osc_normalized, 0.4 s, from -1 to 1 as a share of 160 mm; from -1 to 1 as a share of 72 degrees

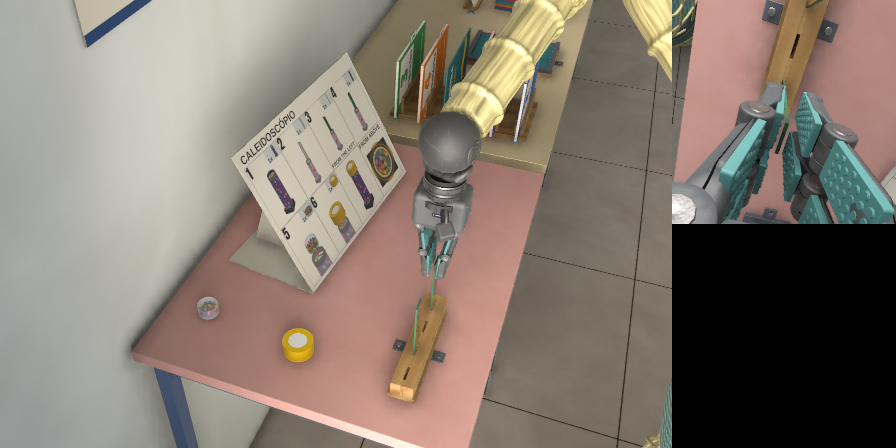R 569 -114 154, 0 0 -100, 100 -5 0, 11. Camera 460 725 964, 24 -71 -66, -95 -31 -1

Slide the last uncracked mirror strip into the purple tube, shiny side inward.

[0.003, 0.002, 0.018, 0.000, 0.000, 0.000, 1.00]
